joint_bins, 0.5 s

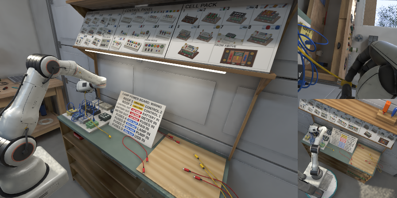R joints -15 28 92 -81 -79 24, 646 402 206, 52 65 -56, -73 68 10, 0, tips 24 52 155, 26 79 157, 10 64 89, -14 61 79, -31 60 72. Torso joints 489. Base. Camera -3 -654 662, 78 47 -40, 54 -84 6

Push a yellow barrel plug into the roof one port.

125 189 63 146 148 99 0 128 129 127 128 128 128 128 128 128 128 128 128 128 128 128 128 128 128 128
